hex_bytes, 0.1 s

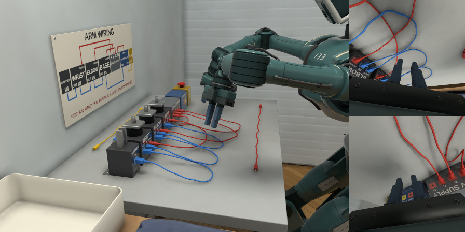R 128 398 1328, -27 94 21, -62 0 -78, 21. L 113 383 988, -29 94 -21, 60 0 -80, 21. Base. Camera 483, -1 34 94, 100 3 0

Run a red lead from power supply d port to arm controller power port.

8587277DF8527FF8CDCE38048A380E7DA80D780CE8800800800
